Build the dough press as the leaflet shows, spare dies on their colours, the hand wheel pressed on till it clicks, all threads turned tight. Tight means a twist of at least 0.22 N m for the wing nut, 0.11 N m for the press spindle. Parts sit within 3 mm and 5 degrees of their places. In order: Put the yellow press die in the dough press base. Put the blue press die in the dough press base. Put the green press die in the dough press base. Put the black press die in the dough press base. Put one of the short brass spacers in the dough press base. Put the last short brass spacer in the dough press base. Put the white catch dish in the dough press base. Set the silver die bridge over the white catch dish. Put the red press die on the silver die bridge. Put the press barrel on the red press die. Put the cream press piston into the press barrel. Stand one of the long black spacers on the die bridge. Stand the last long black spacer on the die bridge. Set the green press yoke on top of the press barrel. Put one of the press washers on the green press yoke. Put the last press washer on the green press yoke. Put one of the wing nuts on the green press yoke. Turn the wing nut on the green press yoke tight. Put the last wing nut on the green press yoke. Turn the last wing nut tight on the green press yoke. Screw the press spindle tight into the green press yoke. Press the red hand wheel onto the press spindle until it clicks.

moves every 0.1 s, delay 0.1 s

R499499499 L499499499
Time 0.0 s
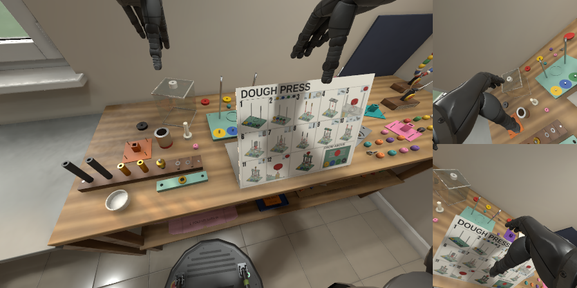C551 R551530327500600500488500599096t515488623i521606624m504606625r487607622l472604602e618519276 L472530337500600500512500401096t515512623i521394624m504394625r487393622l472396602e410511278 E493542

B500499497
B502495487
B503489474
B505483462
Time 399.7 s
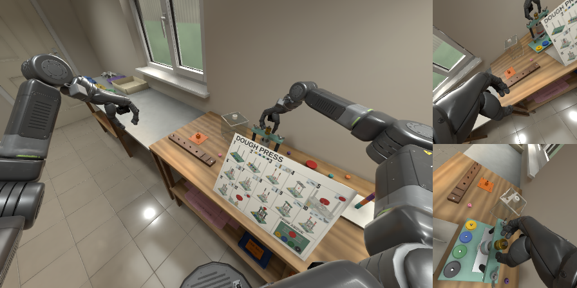C543 R566605391504599487440513579040t514519625i524574625m506574626r490540566l479539559e609556307 L421576358500600500436500423027t515474625i524432625m506432625r490460566l479461559e397572279 E485542

R500498496503481502500
R499497496503481503500
R499497497503481503500
R499497497503481502500
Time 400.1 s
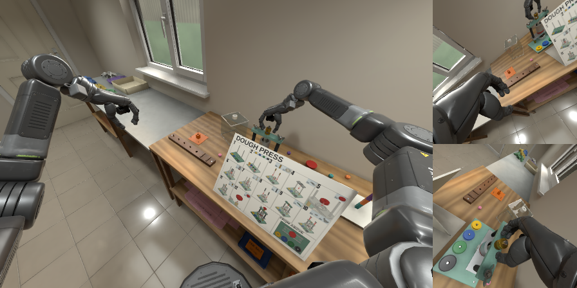C543 R566605390504600492423508564040t514519625i524574625m506574626r490540566l479539559e608558307 L421576358500600500436500423027t515474625i524432625m506432625r490460566l479461559e397572279 E485542

R500498497504481502500e494501505
R500498497504481503500
R500497497503483502500
R499497497502485502500
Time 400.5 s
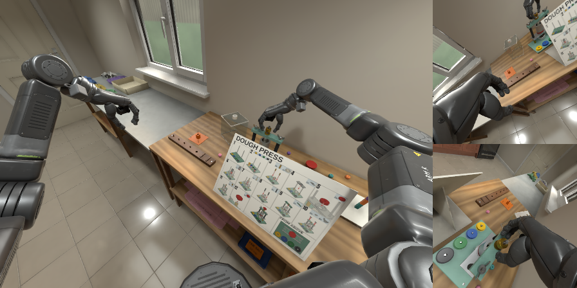C543 R566604390501600498408501539040t514519625i524574625m506574626r490540566l479539559e606559309 L421576358500600500436500423027t515474625i524432625m506432625r490460566l479461559e397572279 E485542

R499498498502491501500
hold
hold
hold
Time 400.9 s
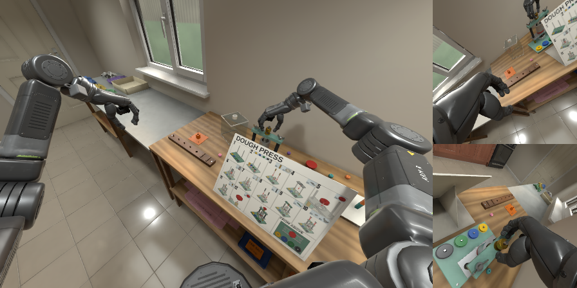C543 R566604389500600500404500528040t514519625i524574625m506574626r490540566l479539559e604560310 L421576358500600500436500423027t515474625i524432625m506432625r490460566l479461559e397572279 E485542

hold
Rt501504500i500497500m500497500
R499498498500501500500t501506500i500495500m500495500
Rt500506500m500495500
Rt500505500i500495500m500495500
R500499499t500505500i500495500m500495500
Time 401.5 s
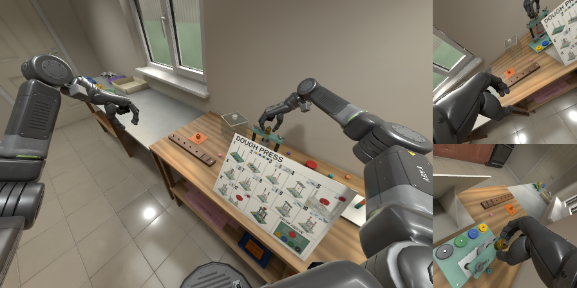C543 R566604389500600500404500529029t515525625i524569625m506569626r490540566l479539559e605560310 L421576358500600500436500423027t515474625i524432625m506432625r490460566l479461559e397572279 E485542

Rt500505500i500495500m500495500
Rt500505500i500495500m500495500
R499498498500503500500t500500499i500495500m500499500
R499498498500516500500t500508498i499497499m500496498
